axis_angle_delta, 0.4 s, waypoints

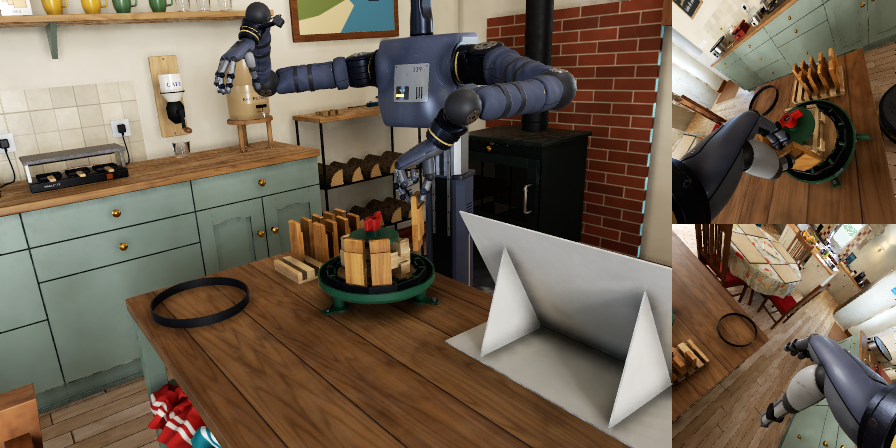R 531 -303 495, 0 0 -100, 100 0 0, 96, tips 15 -12 123, 21 106 124, 4 106 125, -13 107 122, -28 104 102. L 586 295 252, -1 -1 -100, -28 96 -1, 7, tips 15 -35 124, 24 -58 125, 6 -57 126, -10 -42 56, -22 -42 51. Base. Camera 1549 895 560, -72 -63 -30, -64 77 -7

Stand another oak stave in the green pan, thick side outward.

right position: 0.0 0.0 0.0; thumb: 0.0 0.0 0.0
left position: 0.0 -0.1 -4.1; rotation: 0.10 -0.17 -0.98 2.5; gripper: 0.0; thumb: 0.1 -1.5 -0.5; index: -0.1 0.6 -0.2; middle: -0.1 0.8 -0.3; ring: 0.0 0.1 0.1; little: 0.0 0.0 0.0
base: 0.0 0.0 0.0
